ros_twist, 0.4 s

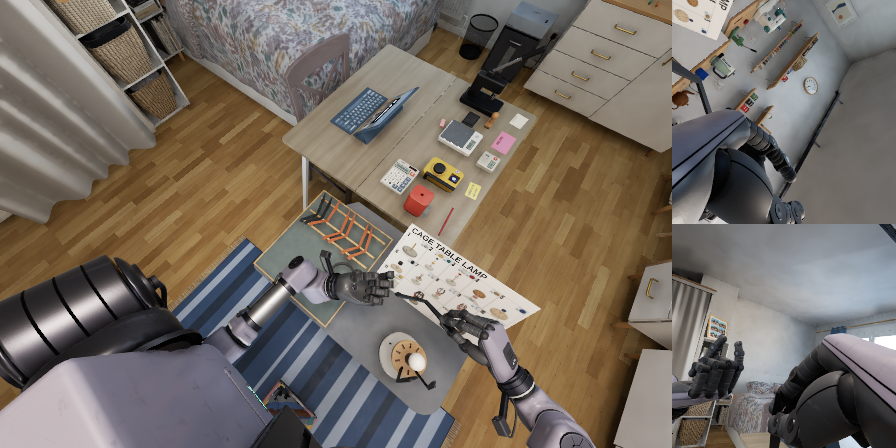R 382 -124 411, -8 84 -54, 47 51 72, 0, tips 15 39 124, 21 53 126, 5 52 125, -12 43 56, -28 40 50. L 341 43 482, 11 -23 97, -63 73 24, 9, tips 15 -30 124, 22 -63 125, 5 -43 74, -11 -40 66, -27 -38 59. Base. Head 44 67. Camera 202 40 1008, 28 27 -92, 69 -72 0

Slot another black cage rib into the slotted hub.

right_twist: {linear: {x: -0.006, y: -0.149, z: -0.144}, angular: {x: -1.16, y: 0.35, z: -0.18}}
right_gripper: {position: 0.000}
right_thumb: {thumb_x: 0.000, thumb_y: 0.000, thumb_z: 0.000}
right_index: {index_x: 0.000, index_y: 0.000, index_z: 0.000}
right_middle: {middle_x: 0.000, middle_y: 0.000, middle_z: 0.000}
right_ring: {ring_x: 0.000, ring_y: 0.000, ring_z: 0.000}
right_little: {little_x: 0.000, little_y: 0.000, little_z: 0.000}
left_twist: {linear: {x: 0.000, y: 0.000, z: 0.000}, angular: {x: 0.00, y: 0.00, z: 0.00}}
left_gripper: {position: 0.008}
left_thumb: {thumb_x: 0.000, thumb_y: 0.000, thumb_z: 0.000}
left_index: {index_x: 0.000, index_y: 0.000, index_z: 0.000}
left_middle: {middle_x: 0.000, middle_y: 0.000, middle_z: 0.000}
left_ring: {ring_x: 0.000, ring_y: 0.000, ring_z: 0.000}
left_little: {little_x: 0.000, little_y: 0.000, little_z: 0.000}
cmd_vel: {linear: {x: 0.000, y: 0.000}, angular: {z: 0.000}}
head: {pan: 0.00, tilt: 0.00}
